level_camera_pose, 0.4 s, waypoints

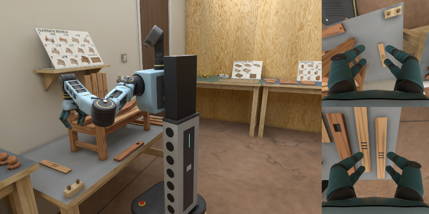R -40 524 1858, -8 100 4, 48 1 88, 50, tips 19 -33 131, 19 33 131, -19 33 131, -19 -33 131. L -448 353 970, 0 100 0, -67 0 -74, 43, tips 18 30 131, 19 -30 131, -19 -30 131, -19 30 131. Base. Camera 648, -1 27 96, 100 3 0
R490631714492600504548501588050t500500500i500500500m500500500r500500500 L388588492500600500433500426043t500500500i500500500m500500500r500500500 B500500500

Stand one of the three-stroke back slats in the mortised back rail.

R497645718500600500545500590050 L388588492500600500433500426044t500499500r500499500
